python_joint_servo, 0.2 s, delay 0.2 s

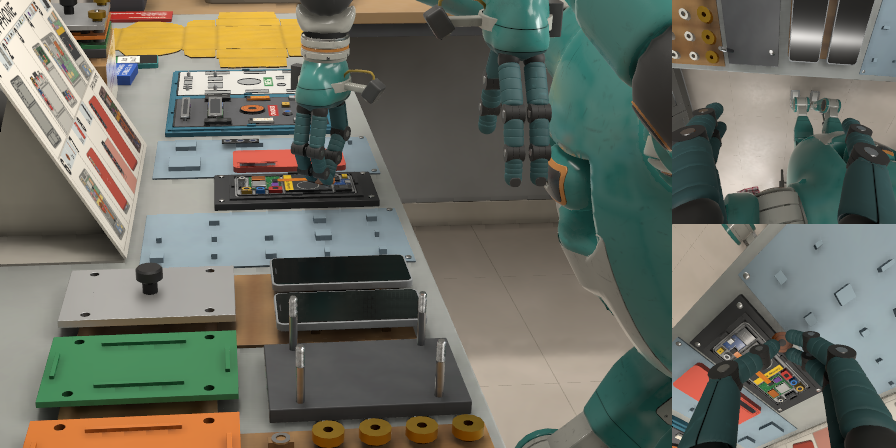R joints 125 70 -77 123 104 -88 25, 428 -139 47, 1 0 -100, 58 81 0, 5, tips 0 -13 146, 12 10 147, -12 9 147. L joints 134 93 -52 134 -44 107 -8, 293 228 200, 0 0 -100, 0 -100 0, 126, tips 0 75 145, 12 -74 147, -12 -74 147. Torso joints 336. Base. Camera 561 1205 526, -10 -92 -38, -99 11 1
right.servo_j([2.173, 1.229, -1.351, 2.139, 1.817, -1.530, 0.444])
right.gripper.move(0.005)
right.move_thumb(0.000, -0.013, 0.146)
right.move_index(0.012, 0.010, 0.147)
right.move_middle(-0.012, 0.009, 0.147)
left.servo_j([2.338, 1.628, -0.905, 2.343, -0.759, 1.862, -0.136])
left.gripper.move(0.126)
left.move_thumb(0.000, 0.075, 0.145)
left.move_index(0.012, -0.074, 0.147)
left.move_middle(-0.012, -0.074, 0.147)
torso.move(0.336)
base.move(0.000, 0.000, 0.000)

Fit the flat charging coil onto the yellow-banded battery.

right.servo_j([2.145, 1.343, -1.368, 2.124, 1.810, -1.525, 0.860])
right.gripper.move(0.000)
right.move_thumb(0.000, -0.005, 0.142)
right.move_index(0.012, 0.004, 0.145)
right.move_middle(-0.012, 0.003, 0.144)
